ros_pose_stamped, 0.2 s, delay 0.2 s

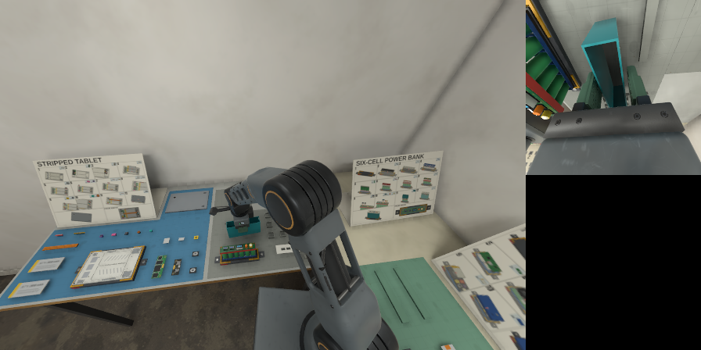R 397 287 889, 0 0 -100, 96 28 0, 42. Base. Camera 22 173 1530, 72 6 -69, 8 -100 0
pose: {position: {x: 0.3967, y: 0.2868, z: 0.8887}, orientation: {x: 0.600, y: 0.800, z: 0.001, w: 0.000}}
gripper: {position: 0.0416}
base: {forward: 0.0000, left: 0.0000, turn_left: 0.000}

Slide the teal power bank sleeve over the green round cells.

pose: {position: {x: 0.3966, y: 0.2867, z: 0.8885}, orientation: {x: 0.600, y: 0.800, z: 0.002, w: 0.000}}
gripper: {position: 0.0016}
